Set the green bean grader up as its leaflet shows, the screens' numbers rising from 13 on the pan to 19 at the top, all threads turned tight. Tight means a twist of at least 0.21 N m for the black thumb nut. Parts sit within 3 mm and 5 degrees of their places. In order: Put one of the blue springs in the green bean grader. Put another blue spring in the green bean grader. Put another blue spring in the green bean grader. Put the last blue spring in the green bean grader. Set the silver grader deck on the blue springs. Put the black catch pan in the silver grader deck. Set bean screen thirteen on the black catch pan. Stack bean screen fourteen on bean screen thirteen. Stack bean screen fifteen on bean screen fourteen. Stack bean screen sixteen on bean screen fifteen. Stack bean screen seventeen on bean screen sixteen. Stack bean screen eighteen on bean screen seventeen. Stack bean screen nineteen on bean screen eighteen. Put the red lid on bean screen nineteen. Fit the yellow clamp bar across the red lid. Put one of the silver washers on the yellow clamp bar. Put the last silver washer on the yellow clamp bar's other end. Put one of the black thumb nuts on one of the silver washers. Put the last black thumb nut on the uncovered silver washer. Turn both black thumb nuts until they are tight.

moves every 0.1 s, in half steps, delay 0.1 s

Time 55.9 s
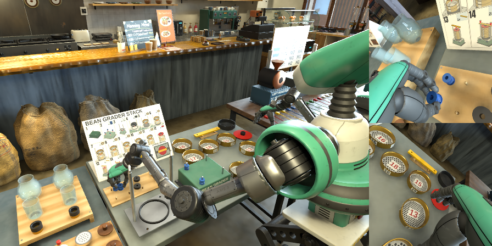C528 R602646525499600500445499584096t515488623i521606624m504606625r487607622l472604602e673653474 L432682456500600500599500485015t515468624i524440626m506437625r490459558l478459552e503637380

L571408511499526499500
L581418515499526499500r500499499l500500499
L592434520499526499500
L599446527500522497500
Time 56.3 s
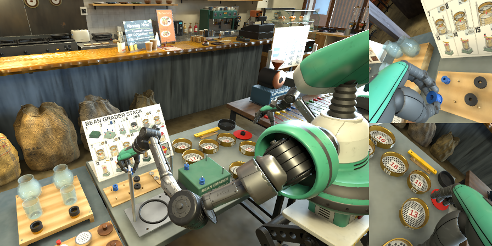C528 R602646525499600500445499584096t515488623i521606624m504606625r487607622l472604602e673652474 L445663458499600500595501468015t515468624i524440626m506437625r490458557l478458551e501635373

L606462529500520497500e501502501
L611474530499518499500
L612486528499516499500
L615494528500514497500
